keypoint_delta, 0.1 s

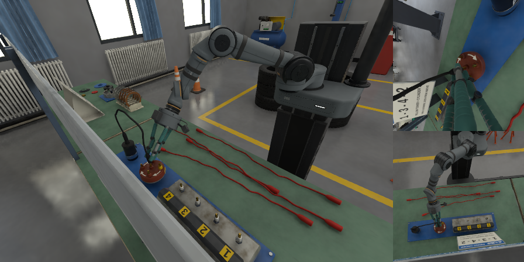R -218 487 536, -46 71 -53, -40 37 84, 20. Base. Camera 619, -4 57 82, 100 7 0

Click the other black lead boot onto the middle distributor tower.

R500509500492507516508493484 B500500500
